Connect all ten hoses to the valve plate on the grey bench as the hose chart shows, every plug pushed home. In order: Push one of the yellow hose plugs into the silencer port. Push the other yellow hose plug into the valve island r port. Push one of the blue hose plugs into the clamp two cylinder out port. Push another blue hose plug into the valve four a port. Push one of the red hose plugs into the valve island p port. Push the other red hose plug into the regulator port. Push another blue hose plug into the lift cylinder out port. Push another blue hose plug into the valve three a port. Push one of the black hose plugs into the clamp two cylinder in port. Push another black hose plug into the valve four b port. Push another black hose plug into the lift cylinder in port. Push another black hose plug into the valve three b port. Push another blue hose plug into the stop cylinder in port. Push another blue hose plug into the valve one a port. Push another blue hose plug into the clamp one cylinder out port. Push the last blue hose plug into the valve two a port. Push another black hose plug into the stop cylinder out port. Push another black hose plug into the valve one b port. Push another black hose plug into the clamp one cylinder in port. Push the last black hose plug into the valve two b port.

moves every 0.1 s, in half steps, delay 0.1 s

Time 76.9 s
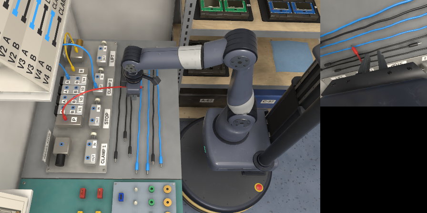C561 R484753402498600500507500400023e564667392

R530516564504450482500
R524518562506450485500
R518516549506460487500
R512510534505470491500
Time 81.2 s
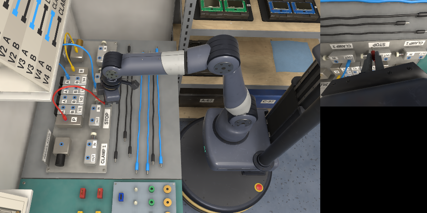C561 R456747385477597493527500404011e552671389

R427488424495514526500
R425488424494514528500
R425492428494514528500
R426496430496514530500
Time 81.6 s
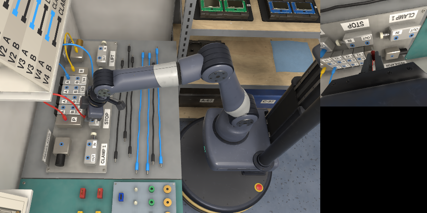C561 R439744368459591493515499401011e546674383

R426504432496514530500
R431512439496514530500
R448518453499510526500
R469520472500506518500
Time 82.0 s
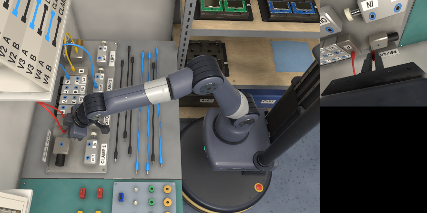C561 R423746353440580496505498400011e539680376

R487512488499504510500
hold
hold
hold
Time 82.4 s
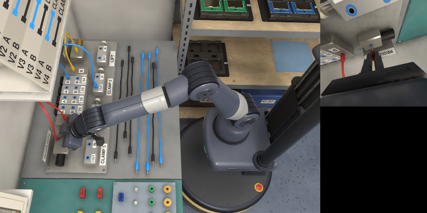C561 R419748348433574497501498400011e537682373

hold
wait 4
R501498504
hold
hold
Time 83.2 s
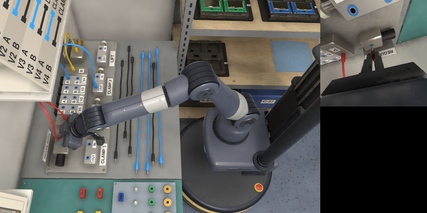C561 R419749349433574498501498400011e537682373

hold
R502500500502500502500
R504502501503500504500
R504506501
R502510500
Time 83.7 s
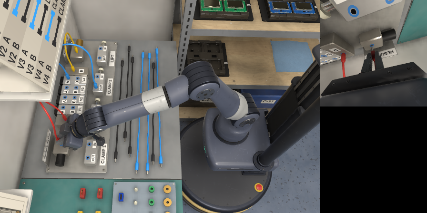C561 R419749349432573499501500400011e537682373

R502516502
R502516502
R502518502
hold
